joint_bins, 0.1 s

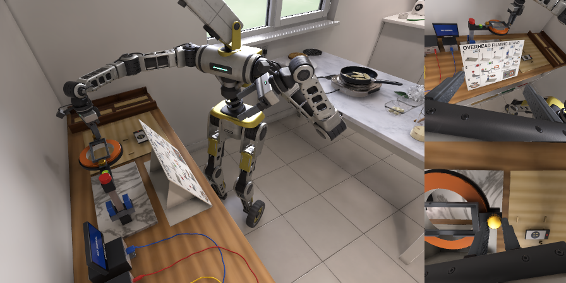R joints 93 34 -90 48 -89 93 25, 589 -323 264, 0 0 -100, -20 -98 0, 24. L joints 23 62 25 131 -66 92 -2, 326 237 446, 40 -70 -59, -84 -54 8, 110. Torso joints 474. Base. Camera 905 577 849, -60 -49 -64, -60 80 -5

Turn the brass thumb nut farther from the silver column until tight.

128 128 128 128 128 128 171 1 128 128 128 128 128 128 128 255 128 128 128 128
